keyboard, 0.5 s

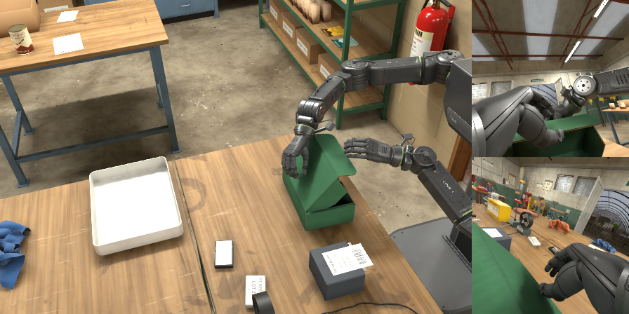R 135 980 1067, 11 89 -45, -77 -21 -60, 20, tips 13 23 104, 18 56 105, 3 55 106, -10 55 102, -23 58 92. L 289 913 1098, -76 43 49, 60 75 27, 31, tips 13 -18 104, 17 -61 105, 4 -61 105, -10 -61 102, -24 -63 91. Base. Camera 1915, -4 64 76, 100 6 0

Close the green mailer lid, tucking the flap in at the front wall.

R> z3 L> a4 f5 w13 k3 e2
